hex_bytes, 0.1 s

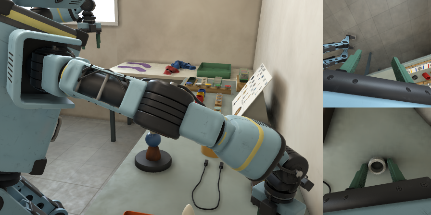R 283 516 520, 0 100 1, 56 1 -83, 49. L -371 168 1434, 1 100 0, 76 -1 65, 74. Base. Camera 529, 1 33 94, 100 -2 0

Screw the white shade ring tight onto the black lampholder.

800800800800800800DA7800800800800800800533800800800
